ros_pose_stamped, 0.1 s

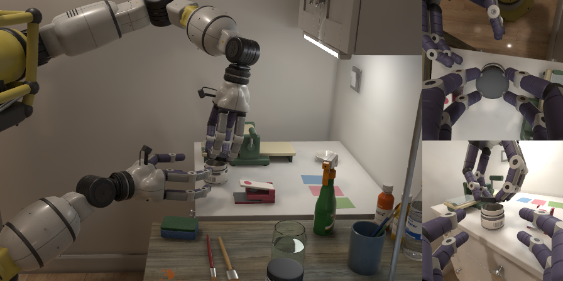R 700 169 62, 57 82 -12, 82 -57 0, 116, tips 29 -71 235, 29 71 234, -29 71 234, -29 -71 234. L 768 263 108, -16 -18 -97, -42 90 -10, 51, tips 30 38 234, 29 -39 233, -29 -38 233, -29 38 233. Camera 1107 -1117 675, -24 91 -35, 97 26 1
right_pose: {position: {x: 0.6997, y: 0.1689, z: 0.0615}, orientation: {x: -0.663, y: -0.347, z: -0.588, w: 0.308}}
right_gripper: {position: 0.1163}
right_thumb: {thumb_x: 0.0295, thumb_y: -0.0709, thumb_z: 0.2346}
right_index: {index_x: 0.0295, index_y: 0.0710, index_z: 0.2343}
right_middle: {middle_x: -0.0295, middle_y: 0.0710, middle_z: 0.2343}
right_ring: {ring_x: -0.0295, ring_y: -0.0710, ring_z: 0.2343}
left_pose: {position: {x: 0.7682, y: 0.2631, z: 0.1078}, orientation: {x: 0.208, y: -0.971, z: 0.071, w: 0.099}}
left_gripper: {position: 0.0505}
left_thumb: {thumb_x: 0.0303, thumb_y: 0.0376, thumb_z: 0.2341}
left_index: {index_x: 0.0295, index_y: -0.0386, index_z: 0.2334}
left_middle: {middle_x: -0.0295, middle_y: -0.0381, middle_z: 0.2334}
left_ring: {ring_x: -0.0295, ring_y: 0.0378, ring_z: 0.2335}

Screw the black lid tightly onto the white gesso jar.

right_pose: {position: {x: 0.7001, y: 0.1688, z: 0.0619}, orientation: {x: -0.663, y: -0.346, z: -0.588, w: 0.308}}
right_gripper: {position: 0.1167}
right_thumb: {thumb_x: 0.0295, thumb_y: -0.0714, thumb_z: 0.2347}
right_index: {index_x: 0.0295, index_y: 0.0713, index_z: 0.2343}
right_middle: {middle_x: -0.0295, middle_y: 0.0713, middle_z: 0.2343}
right_ring: {ring_x: -0.0295, ring_y: -0.0714, ring_z: 0.2343}
left_pose: {position: {x: 0.7669, y: 0.2615, z: 0.1028}, orientation: {x: 0.208, y: -0.971, z: 0.071, w: 0.099}}
left_gripper: {position: 0.0354}
left_thumb: {thumb_x: 0.0293, thumb_y: 0.0236, thumb_z: 0.2291}
left_index: {index_x: 0.0305, index_y: -0.0225, index_z: 0.2294}
left_middle: {middle_x: -0.0285, middle_y: -0.0221, middle_z: 0.2294}
left_ring: {ring_x: -0.0285, ring_y: 0.0238, ring_z: 0.2295}
